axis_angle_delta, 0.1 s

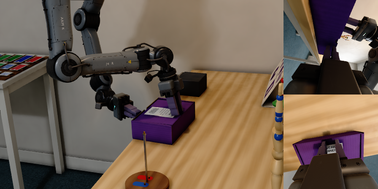R 357 -48 88, 24 -2 -97, -8 -100 0, 30. L 197 -44 55, 86 -51 -6, 6 -3 100, 8. Base. Camera 809 -1534 730, -34 87 -35, 94 35 -5

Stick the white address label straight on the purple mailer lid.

right position: -0.7 0.0 -0.3; rotation: 0.30 -0.95 0.05 0.1; gripper: 3.0
left position: 0.8 0.0 -0.5; rotation: 0.53 0.80 -0.30 0.2; gripper: 0.9
